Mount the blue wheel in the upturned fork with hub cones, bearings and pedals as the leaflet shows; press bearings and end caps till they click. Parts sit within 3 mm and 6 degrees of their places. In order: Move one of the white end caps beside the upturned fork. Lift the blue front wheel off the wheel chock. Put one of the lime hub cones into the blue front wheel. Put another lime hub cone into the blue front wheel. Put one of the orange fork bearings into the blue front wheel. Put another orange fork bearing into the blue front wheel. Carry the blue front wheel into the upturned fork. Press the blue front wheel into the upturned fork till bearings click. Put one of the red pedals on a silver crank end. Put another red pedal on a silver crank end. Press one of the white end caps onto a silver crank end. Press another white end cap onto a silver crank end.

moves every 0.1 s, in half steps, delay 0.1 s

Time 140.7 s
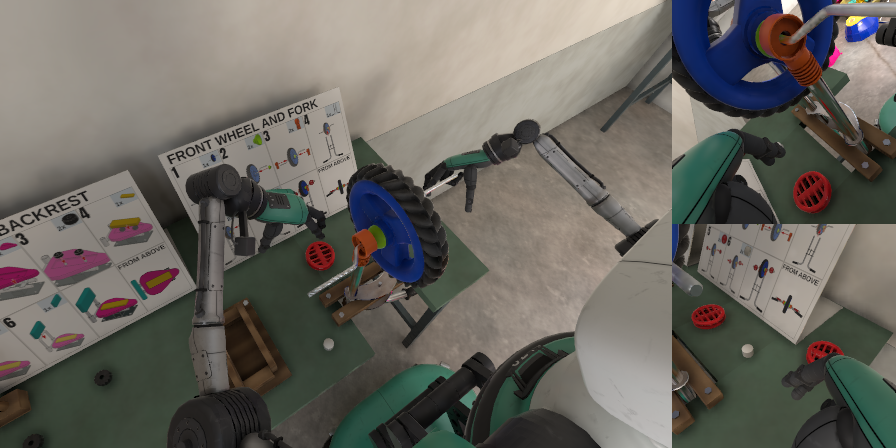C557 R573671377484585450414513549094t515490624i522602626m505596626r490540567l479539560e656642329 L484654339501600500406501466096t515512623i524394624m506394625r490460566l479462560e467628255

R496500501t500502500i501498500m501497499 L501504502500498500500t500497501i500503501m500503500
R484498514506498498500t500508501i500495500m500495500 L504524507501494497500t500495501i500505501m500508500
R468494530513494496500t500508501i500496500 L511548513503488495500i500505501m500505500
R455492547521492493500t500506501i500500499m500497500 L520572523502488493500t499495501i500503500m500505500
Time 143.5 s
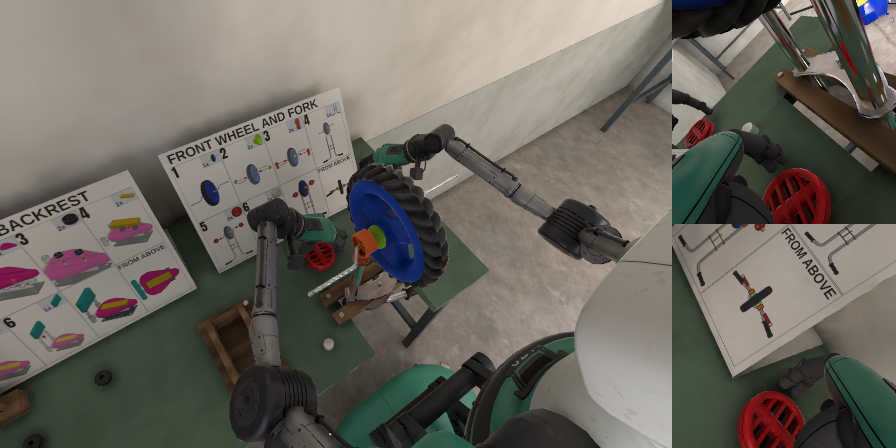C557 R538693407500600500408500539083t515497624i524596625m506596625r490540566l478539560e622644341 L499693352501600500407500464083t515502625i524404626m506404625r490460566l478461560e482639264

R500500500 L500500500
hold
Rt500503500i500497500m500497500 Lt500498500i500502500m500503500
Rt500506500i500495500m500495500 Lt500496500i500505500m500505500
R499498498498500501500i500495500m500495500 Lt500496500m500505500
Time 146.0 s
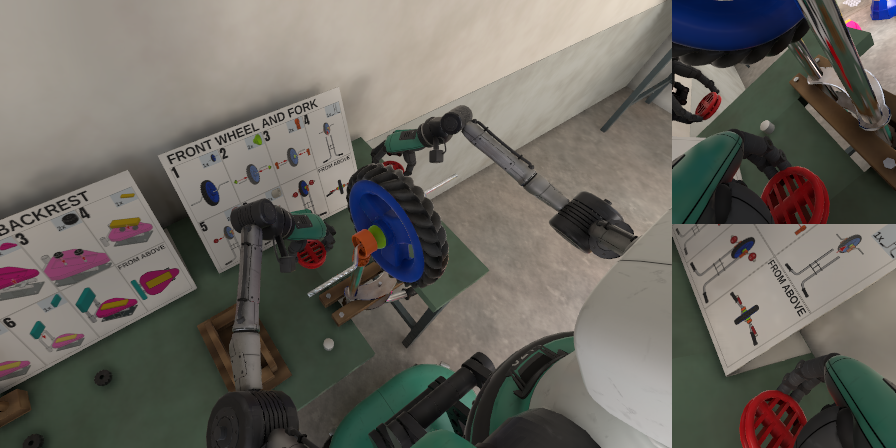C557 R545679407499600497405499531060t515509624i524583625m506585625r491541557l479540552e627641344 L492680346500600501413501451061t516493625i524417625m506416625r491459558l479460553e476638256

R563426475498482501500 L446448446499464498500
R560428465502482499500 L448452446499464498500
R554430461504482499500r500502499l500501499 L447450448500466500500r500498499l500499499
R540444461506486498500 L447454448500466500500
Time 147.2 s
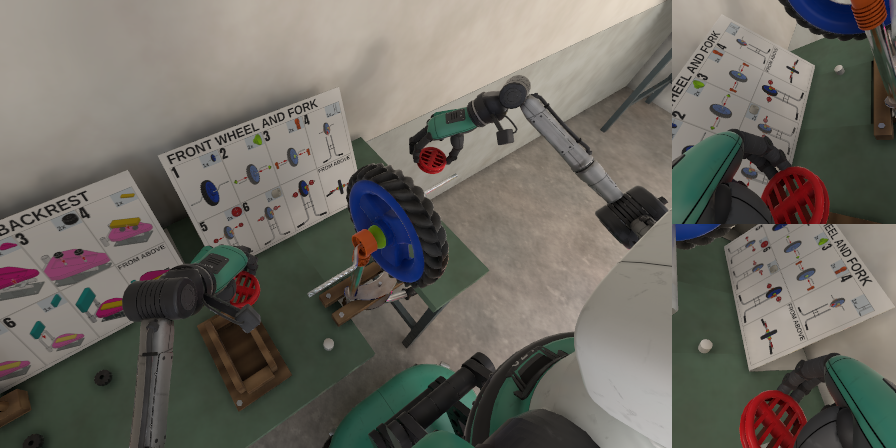C557 R563656396499600501401499512060t515509624i523583625m506585625r490543556l478542551e646634343 L461652311500600501470501404061t516493625i524417625m506416625r490457556l478458550e460621207

L498496494
L498498501500500500500
hold
hold
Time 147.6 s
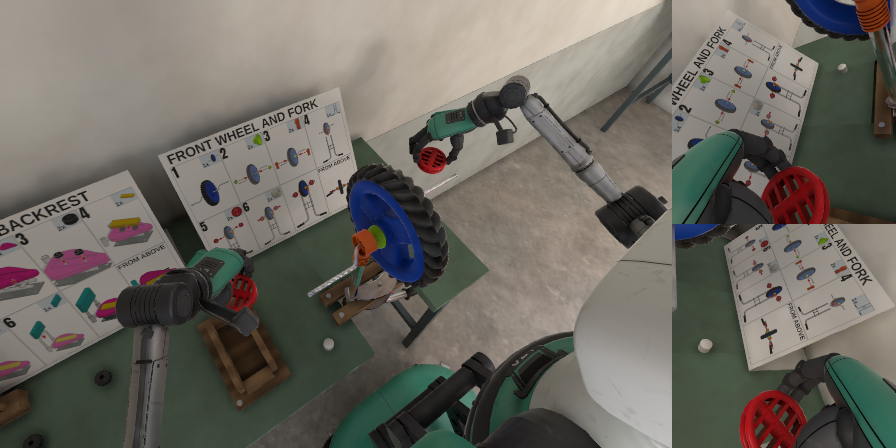C557 R563656397499600501401499512060t515509624i523583625m506585625r490543556l478542551e646634343 L461651311501600501471501404061t516493625i524417625m506416625r490457556l478458550e460620207

Lt500477497
hold
R500494500 L500496500
R502484499e504484499 L499486498e501488497
R502470499501500502500e503468495 L499472498e506476498
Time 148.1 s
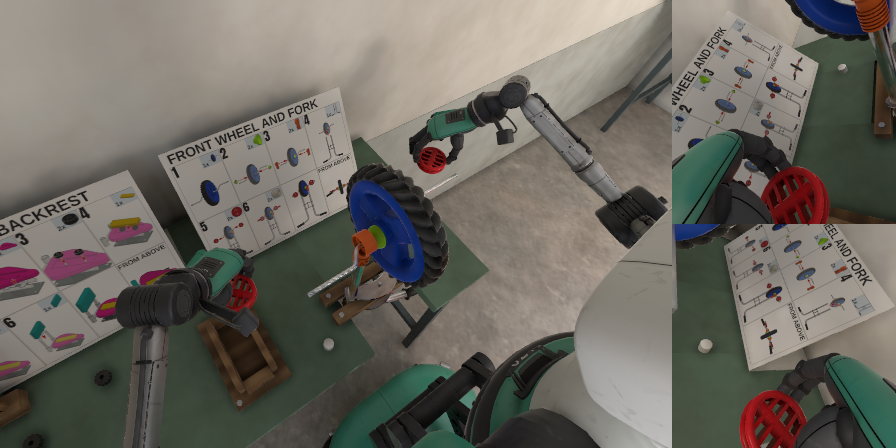C557 R563656397499600501401499512060t515509624i523583625m506585625r490543556l478542551e646634343 L461651311501600501471501404061t515493624i524417625m506416625r490457556l478458550e460620207

R502456499503500501500e500456494 L499458498501498502500e508466499
R501450497e496454495 L501450497e507464502
R499448498e495454497 L502446499e506464504
R500452500e495454497 L501452502e506466504
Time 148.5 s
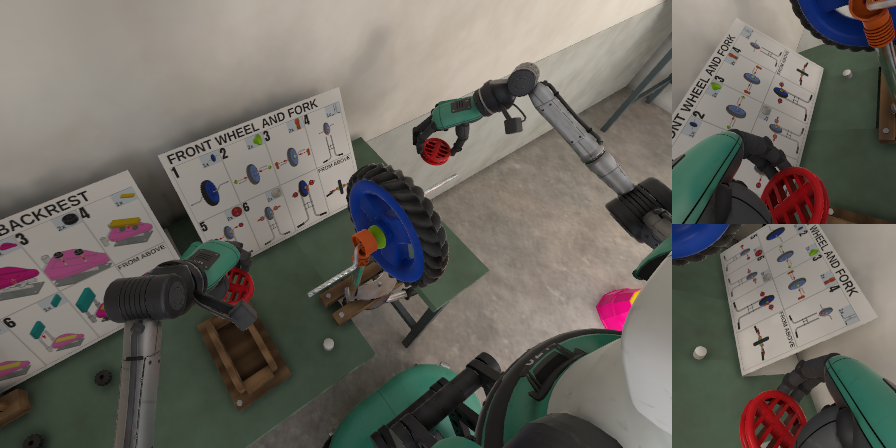C557 R563648397499600502401499512060t515509624i523583625m506585625r490543556l478542551e646626342 L460643310500600501472501404061t515493624i524417625m506416625r490457556l478458550e461614207

R501458502e496456495 L500458500e507466502
R500460500e496456495 L500460500e507464502
R500458500e496456495 L500458500e507462502
R500458500e496456495 L500458500e507462502
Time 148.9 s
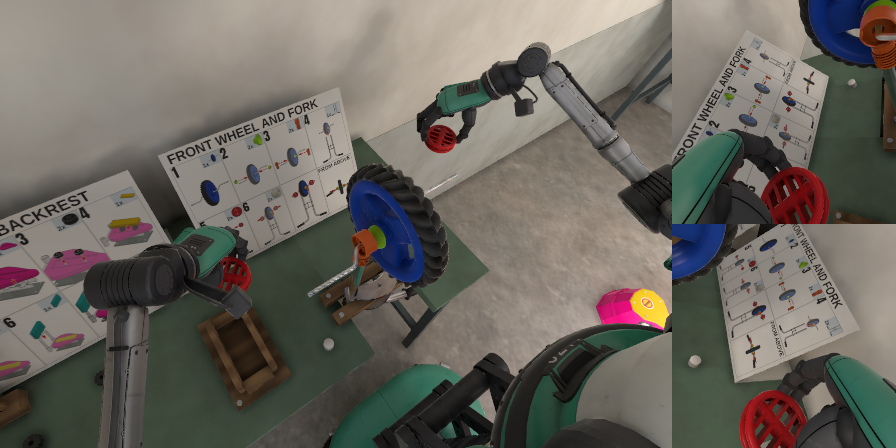C557 R563638397499600502401499512060t515509624i523583625m506585625r490543556l478542551e645616341 L460633310500600501472501404061t515493624i524417625m506416625r490457556l478458550e463606208

R500458500e496456495 L502460499e506462500
R500460500e498456494 L502460499e506462500
R500458500e499454496 L500458500e504460501
R500460500e497456497 L498460501e504462501
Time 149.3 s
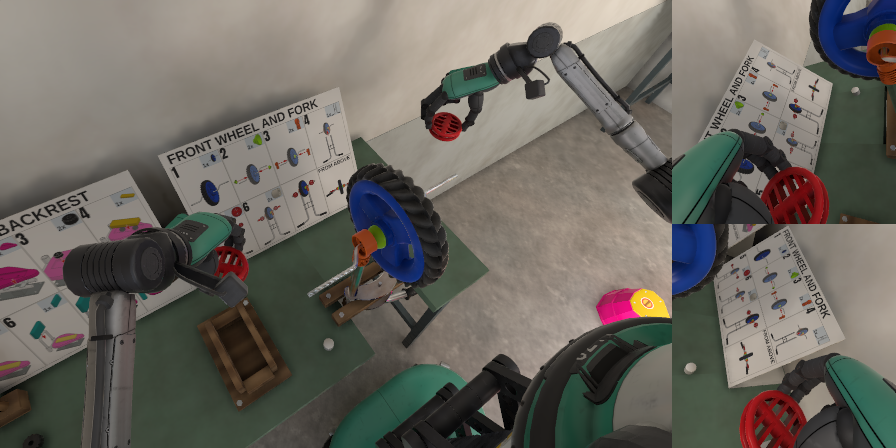C557 R563629397499600502401499512060t515509624i523583625m506585625r490543556l478542551e644607340 L461624310500600501472501404061t515493624i524417625m506416625r490457556l478458550e464598208

R500462500e496458495 L500462500e505464503
R502462499e496458495 L500460500e505462503
R500460500e497456497 L500460500e504460501
R500468500e496460495 L500468500e506464500
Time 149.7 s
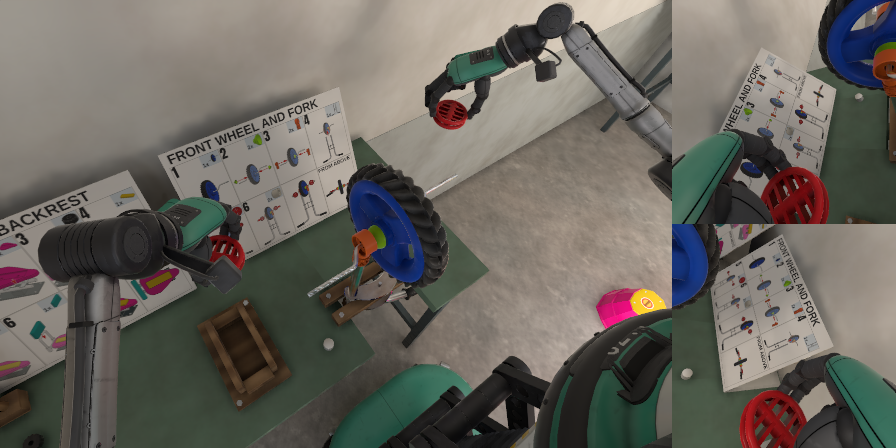C557 R563620397499600502401499512060t515509624i523583625m506585625r490543556l478542551e644598339 L460615311500600501472501404061t515493624i524417625m506416625r490457556l478458550e465590209

R500480500e496470495 L500480500e506474500
hold
hold
hold
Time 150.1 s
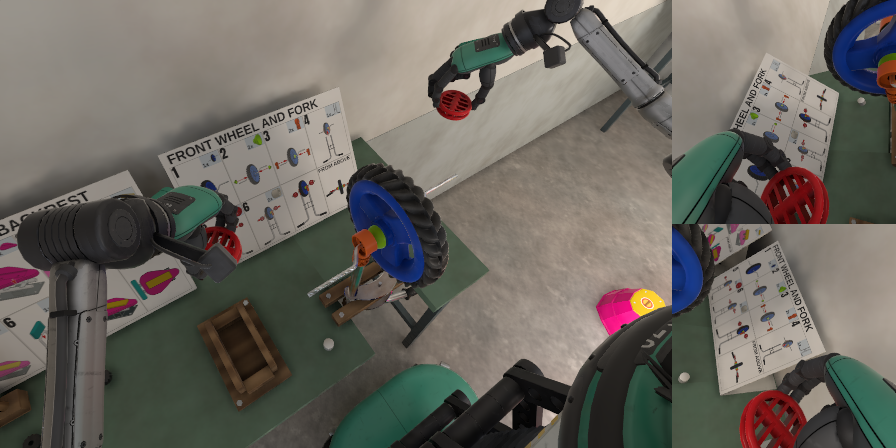C557 R563616397499600502401499512060t515509624i523583625m506585625r490543556l478542551e643591338 L460611311500600501472501404061t515493624i524417625m506416625r490457556l478458550e466584209

R500494500500500500500t500523497m500488498
hold
B499500500
B491499501
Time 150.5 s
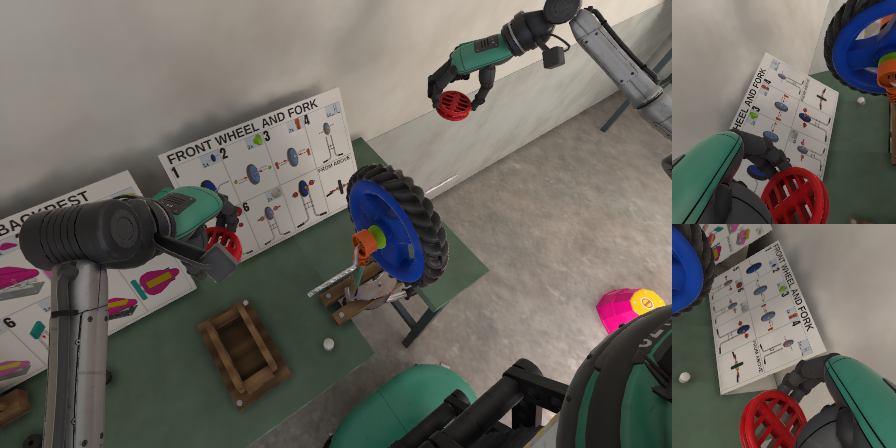C557 R563616397499600502401499512059t515510624i523583625m506585625r490543556l478542551e643592338 L460611311500600501472501404061t515493624i524417625m506416625r490457556l478458550e466585209

B477496501
R504496494500500500500 B462493502
B452492503
R513490487 B447492503
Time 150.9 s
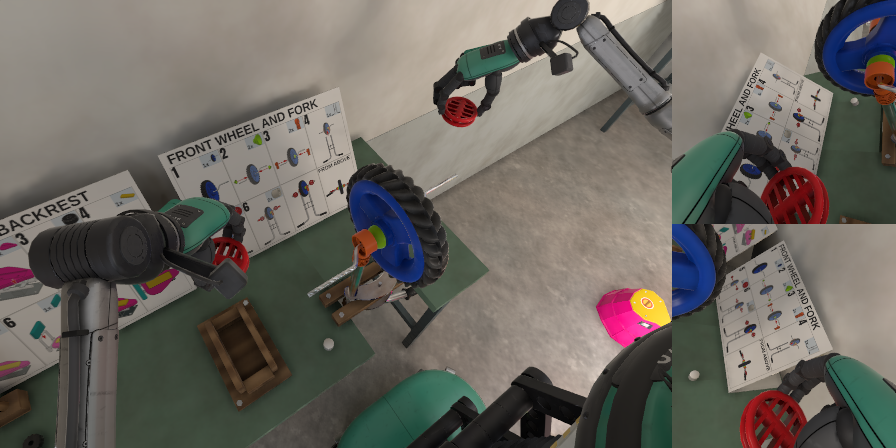C557 R567617392500600501401500512059t515510624i523583625m506585625r490543556l478542551e649592332 L465612305501600500472500404061t515493624i524417625m506416625r490457556l478458550e472585202

B450492502
B459493502
B474495502
hold
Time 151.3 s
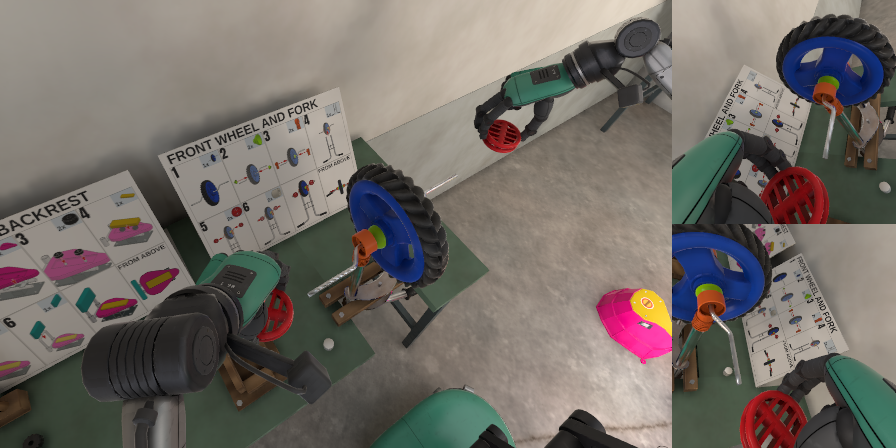C557 R583615373499600502401499511059t515510624i523583625m506585625r490543556l478542551e662592317 L481610286500600501473501404061t515493624i524417625m506416625r490457556l478458550e487585186

hold
hold
L498500501499500498500
Lt502477498m501512498
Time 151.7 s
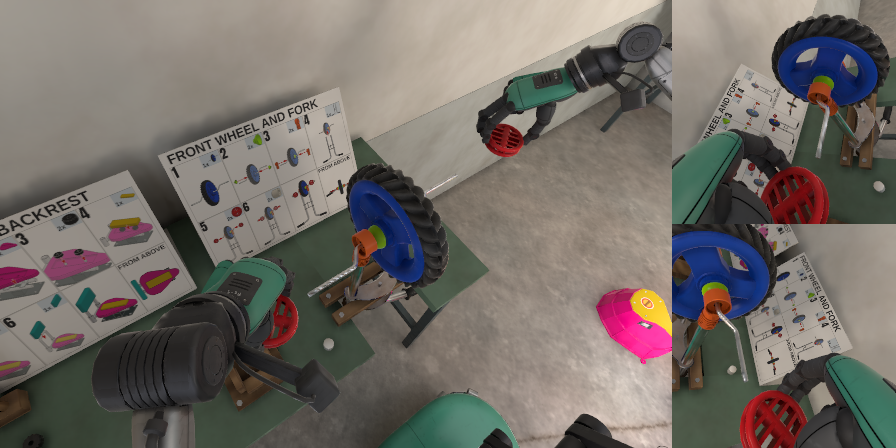C557 R583616374499600501401499511059t515510624i523583625m506585625r490543556l478542551e664592316 L481611286500600500473501404061t515493624i524417625m506416625r490457556l478458550e489585184

hold
hold
hold
hold
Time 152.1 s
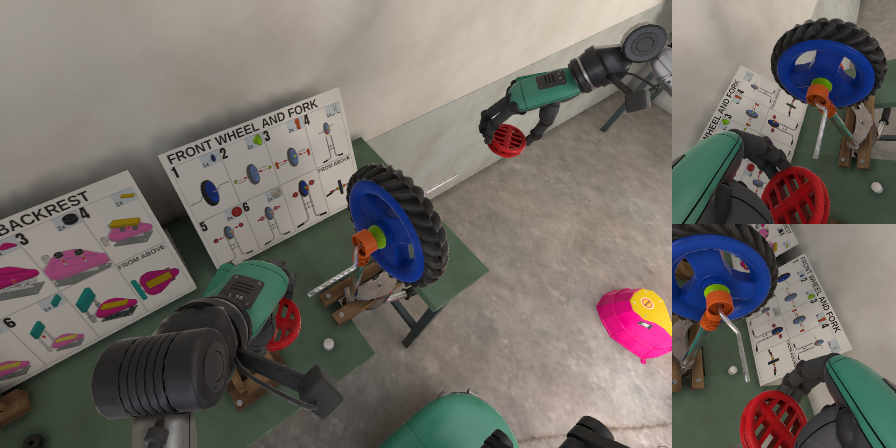C557 R584616373499600502401499511059t515510624i523583625m506585625r490543556l478542551e664592316 L482611285501600501473501404061t516493624i524417625m507416625r490457556l478458550e489585184

hold
R511474496 L500486494496502501500
R518456492 L499476492495502504500
R511470494 L500490494499500503500
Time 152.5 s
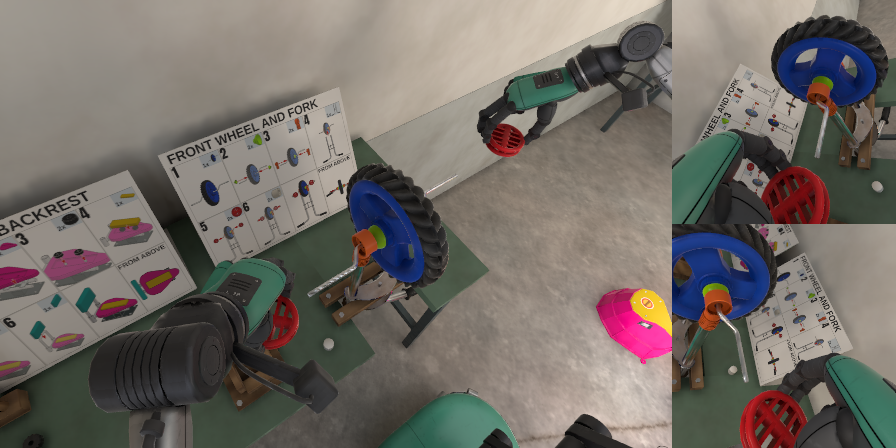C557 R584614373499600501401499511059t515510624i523583625m506585625r490543556l478542551e665591316 L481610285500600500473500404061t516493624i524417625m507416625r490457556l478458550e488584184

R497500497498498501500 L503512497504500499500
R487524500 L502516499504500499500
R484534501
R489524499
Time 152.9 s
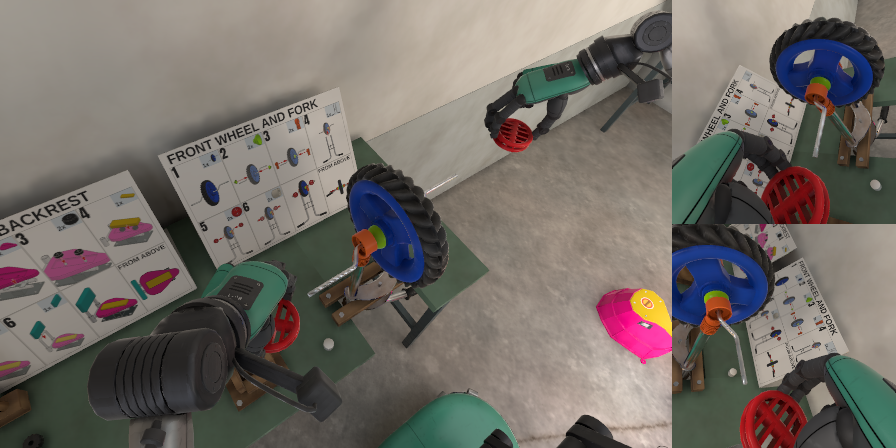C557 R584613372499600501401499510059t515510624i523583625m506585625r490543556l478542551e665591316 L482611284500600500473500404061t516493624i524417625m507416625r490457556l478458550e488584183

R497508499
hold
hold
Rt502523497
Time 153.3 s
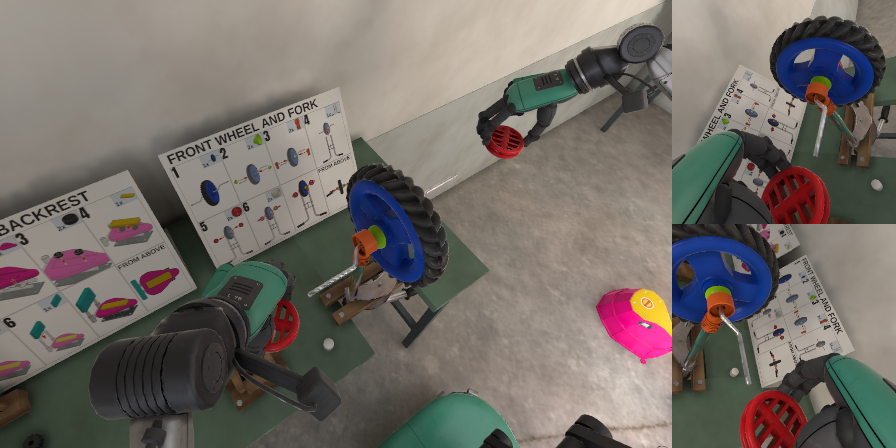C557 R583616372499600501401499510059t515510624i523583625m506585625r490543556l478542551e664592316 L482611285500600500473500404061t516493624i524417625m507416625r490457556l478458550e488584183

hold
R498498501
hold
hold
hold
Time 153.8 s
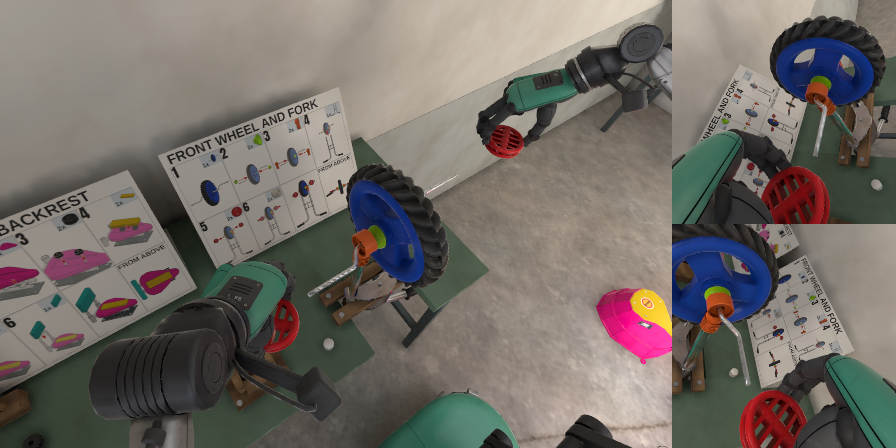C557 R583616372499600501401499510060t515509624i523583625m506585625r490543556l478542551e664592316 L482611285500600500473500404061t516493624i524417625m507416625r490457556l478458550e488584183

R499508503502508499500 L501506504502490499500
R495520504502518499500 L500514506502482499500
R493532504500528500500 L499522509500474500500
R491536505500534500500 L498526513500470500500
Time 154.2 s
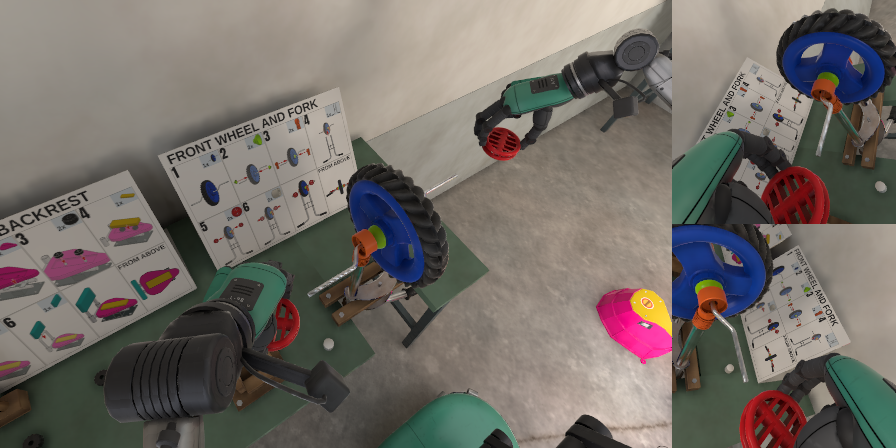C557 R582619373499600502402499519060t515509624i523583625m506585625r490543556l478542551e664593315 L482613286500600501481501402061t516493624i524417625m507416625r490457556l478458550e489585182

R489540506502536499500 L501528515500466500500
R489540506502536499500 L500528513501466502500
R489540506503536501500 L500528513503466501500
R489540504503534501500 L498528513500466500500
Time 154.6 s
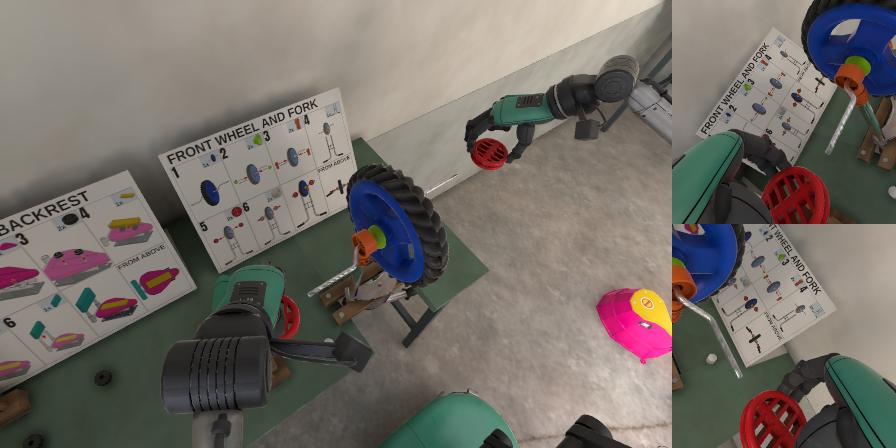C557 R580627374500600502410499544060t515509624i523583625m506585625r490543556l478542551e665596312 L481619288499600501506501400061t516493624i524417625m507416625r490457556l478458550e490587182

R482534498502530499500 L498528513500466500500
R477526493502524499500 L498528513501466502500
R478516492500514500500 L500528513501466502500
R485506492 L503528514501468502500
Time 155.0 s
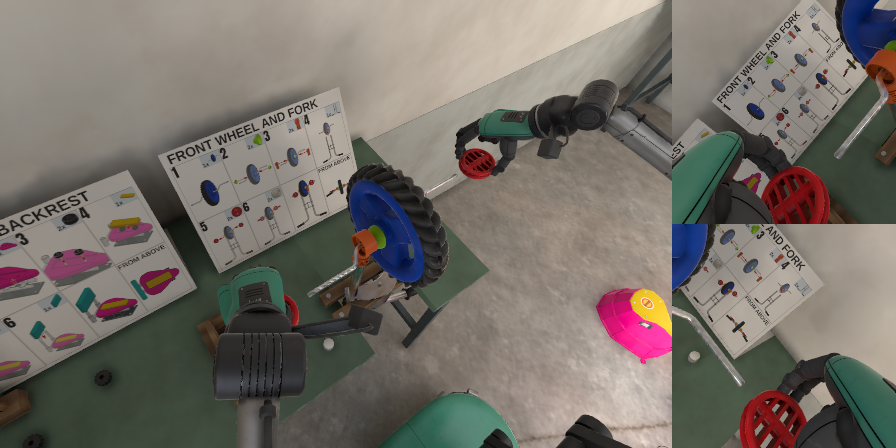C557 R576634374501600503421499561059t515509624i523583625m506585625r490543556l478542551e663601309 L481625291499600501531501405061t516493624i524417625m507416625r490457556l478458550e492591184

R494500496 L508524516500472500500
L515518518500478500500
L518508515501488502500
L514504510
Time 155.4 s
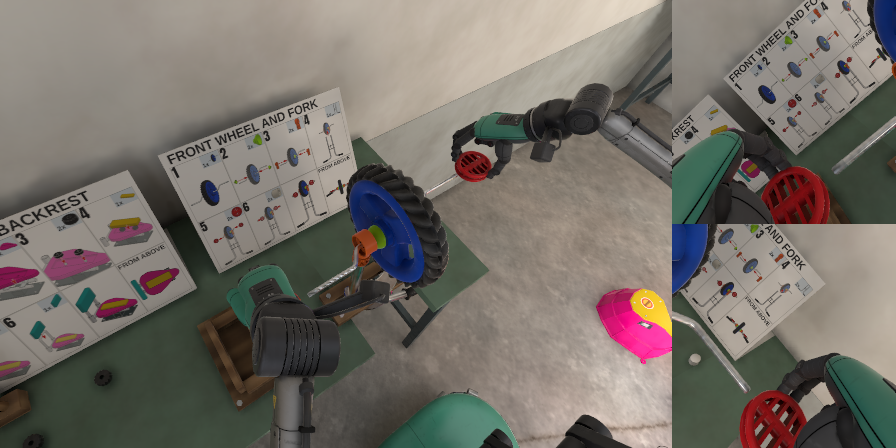C557 R575634373501600503422499562059t515509624i523583625m506585625r490543556l478542551e661601309 L483630295499600501548501412061t516493624i524417625m507416625r490457556l478458550e495596188

R499498498 L508500504
hold
hold
hold
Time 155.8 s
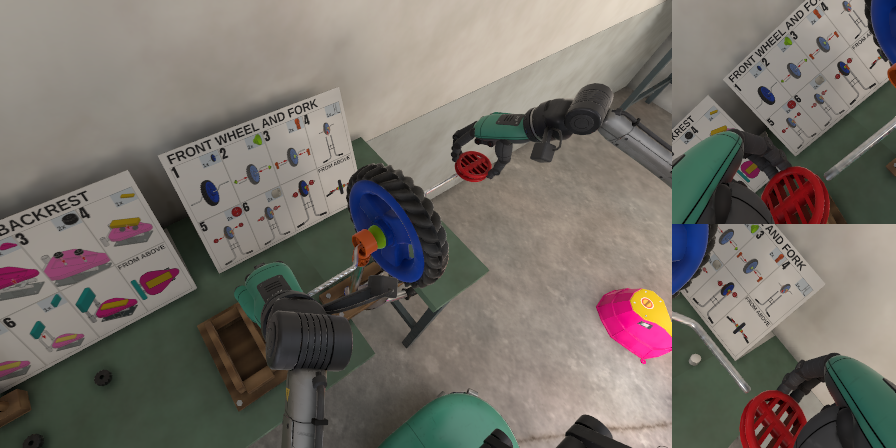C557 R575634373501600503421499562059t515509624i523583625m506585625r490543556l478542551e661601309 L484630296498600501548502412061t516493624i524417625m507416625r490457556l478458550e496597190

hold
R497500499 L503498501
R495500497 L505498503
R492498496 L506500504
R492498496 L506500504
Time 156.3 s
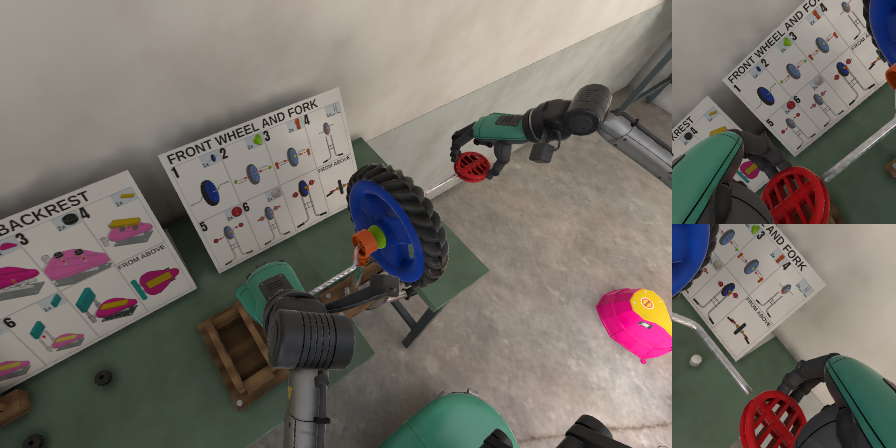C557 R574634372501600503421499562059t515509624i523583625m506585625r490543556l478542551e661602309 L485630296498600501548502412061t516493624i524417625m507416625r490457556l478458550e496598190

R492500496 L506500504
R494500496 L506498504499500498500
R494498496 L505498503
R494498496 L507498502
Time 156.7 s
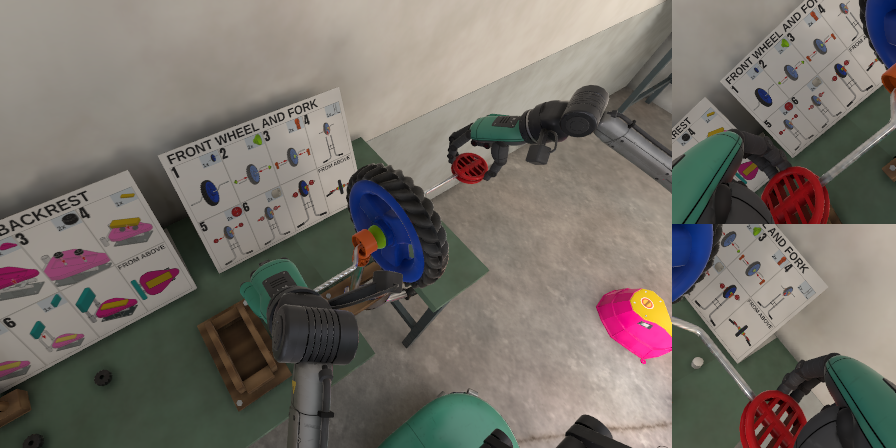C557 R572634371501600503421499562059t515509624i523583625m506585625r490543556l478542551e660602309 L486630297499600501548501412061t516493624i524417625m507416625r490457556l478458550e496598191

R492498496 L508500504
R494498496 L506500504
hold
hold
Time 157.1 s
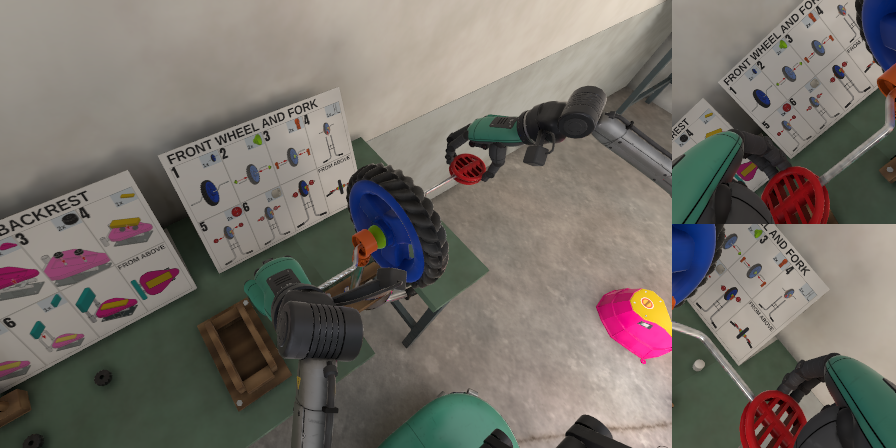C557 R571634371501600503421499562059t515509624i523583625m506585625r490543556l478542551e659602309 L487630298499600501548501412061t516493624i524417625m507416625r490457556l478458550e496599192

R500500500
hold
R497500499 L503500501
R490500495 L510500505
R482500489 L518498511
R475500483 L527498516
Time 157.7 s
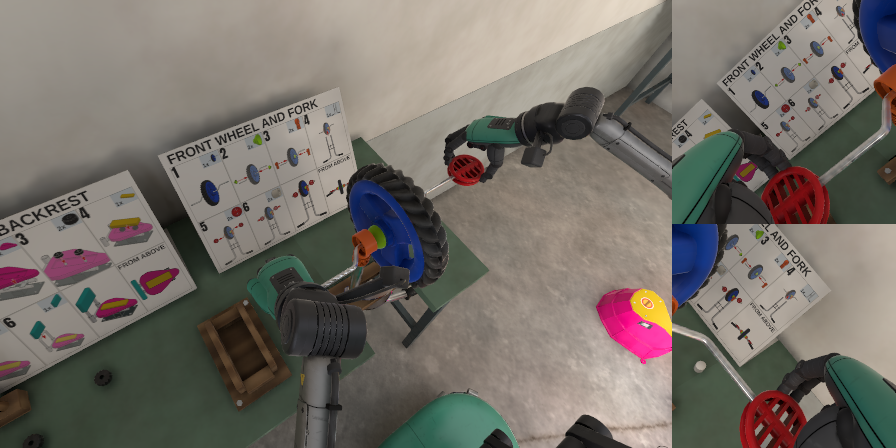C557 R570634370501600503421499562059t515509624i523583625m506585625r490543556l478542551e659602309 L489630299499600501548501412061t516493624i524417625m507416625r490457556l478458550e497599193

R470500479 L532500519
R467498477506500504500 L534502518506500504500
R468496479511500507500 L534504518511500507500
R474494479516500509500 L532508513516500511500
